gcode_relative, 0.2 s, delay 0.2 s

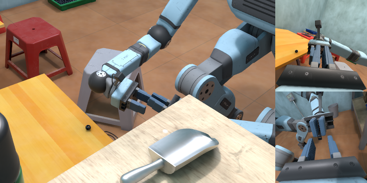R 553 -135 93, -35 92 -15, 93 32 -19, 37. L 549 -105 126, 36 -88 30, -93 -32 19, 9. Camera 1239 481 861, -57 -54 -62, -72 69 6

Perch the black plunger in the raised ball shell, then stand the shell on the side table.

T1 G91 G1 X5.9 Y-8.4 Z1.0 A0.0 B0.0 C0.0 S39.9
T2 G91 G1 X0.3 Y-2.5 Z-1.1 A0.0 B0.0 C0.0 S7.4
